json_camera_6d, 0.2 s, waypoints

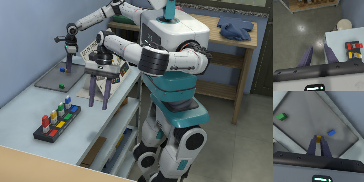R -414 -129 2032, -17 87 46, -33 -49 81, 16. L -151 55 1313, -15 97 19, -95 -19 23, 46. Base. Camera 962, 4 -86 -50
{"right": {"position": [-0.414, -0.129, 2.032], "rotation": [-0.928, 0.009, -0.373, -0.329, -0.488, 0.808], "gripper": 0.016}, "left": {"position": [-0.151, 0.055, 1.313], "rotation": [-0.263, 0.143, -0.954, -0.954, -0.187, 0.235], "gripper": 0.046}, "base": [0.000, 0.000, 0.000]}

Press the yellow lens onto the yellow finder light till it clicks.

{"right": {"position": [-0.414, -0.162, 2.011], "rotation": [-0.928, 0.011, -0.372, -0.330, -0.487, 0.809], "gripper": 0.008}, "left": {"position": [-0.151, 0.055, 1.313], "rotation": [-0.263, 0.143, -0.954, -0.954, -0.187, 0.234], "gripper": 0.046}, "base": [0.000, 0.000, 0.000]}
